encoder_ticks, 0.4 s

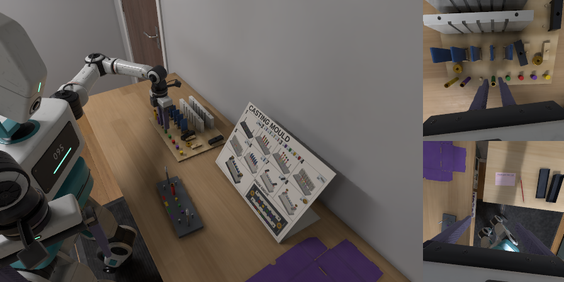R joints 144 62 -102 110 -52 115 -71, 320 -300 314, 0 0 -100, -82 -57 0, 128. L joints 84 96 -81 117 -88 92 -119, 325 462 61, 0 0 -100, 65 -76 0, 28. Torso joints 330. Base. Camera 599 -490 822, -4 74 -67, 100 6 0
3689,2751,893,3294,1454,3357,1238,128,2998,3137,1126,3378,1045,3097,699,28,330,0,0,2048

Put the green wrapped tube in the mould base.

3689,2751,893,3294,1455,3357,1238,128,2999,3137,1128,3377,1046,3099,698,0,330,0,0,2048
